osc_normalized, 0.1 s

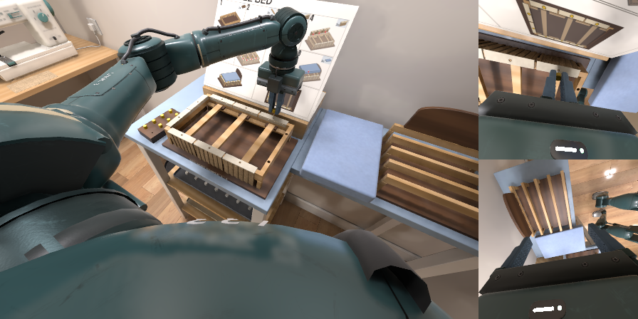R 548 -258 350, 0 0 -100, -100 0 0, 110. L 553 194 116, -1 -1 -100, 1 -100 1, 10. Base. Head 31 52. Camera 94 39 465, 53 32 -78, 52 -85 0

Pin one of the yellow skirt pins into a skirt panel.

[0.000, 0.000, 0.000, 0.000, 0.000, 0.000, -1.00, 0.001, 0.000, -0.017, 0.000, 0.000, 0.000, 1.00, 0.000, 0.000, 0.000, 0.000, 0.000]
